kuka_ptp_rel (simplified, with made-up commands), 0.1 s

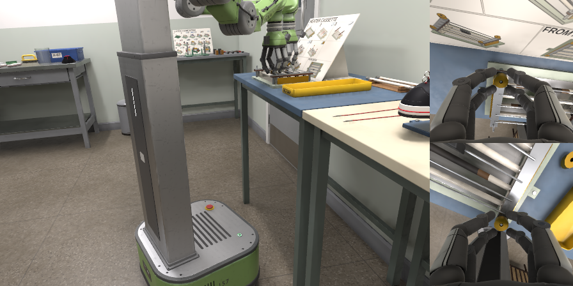R joints -28 -32 81 59 128 137 -121, 404 -29 891, 0 0 -100, 13 -99 0, 17, tips 18 -17 147, 18 16 147, -18 16 146, -18 -16 147. L joints -7 26 50 18 39 -116 121, 631 132 891, 0 0 -100, -24 -97 0, 17, tips 18 16 147, 18 -16 147, -18 -16 146, -18 16 146. Torso joints 726. Base. Camera -434 -1000 1055, 46 82 -35, 86 -51 -6

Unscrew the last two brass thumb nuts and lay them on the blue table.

R: PTP_REL {A1 0.09, A2 -0.75, A3 1.86, A4 -1.02, A5 0.00, A6 0.06, A7 12.56}
R: GRIP(17.0)
L: PTP_REL {A1 0.04, A2 -0.28, A3 -0.83, A4 2.84, A5 1.46, A6 -2.54, A7 -11.28}
L: GRIP(18.0)
L: SET_middle({middle_x 0.0, middle_y 1.9, middle_z 0.4})
L: SET_ring({ring_x 0.0, ring_y -1.2, ring_z 0.3})
SET_torso({t1 -5.2})
